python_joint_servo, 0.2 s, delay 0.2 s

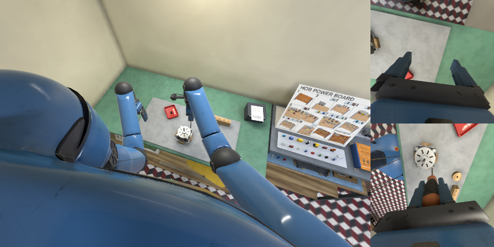R joints -44 41 62 0 -103 112, 499 187 226, 0 -1 -100, 93 37 0, 30. L joints 40 11 99 0 -110 -34, 400 480 166, 0 0 -100, -10 99 0, 94. Torso joints 803. Base. Head 25 60. Camera 90 28 912, 45 21 -87, 43 -90 0
right.servo_j([-0.768, 0.707, 1.086, -0.008, -1.795, 1.954])
right.gripper.move(0.030)
left.servo_j([0.690, 0.187, 1.724, 0.002, -1.914, -0.586])
left.gripper.move(0.094)
torso.move(0.803)
base.move(0.000, 0.000, 0.000)
head.move(0.441, 1.053)

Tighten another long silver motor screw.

right.servo_j([-0.764, 0.699, 1.104, 0.000, -1.802, 1.015])
right.gripper.move(0.024)
left.servo_j([0.690, 0.186, 1.725, 0.002, -1.913, -0.586])
head.move(0.438, 1.053)
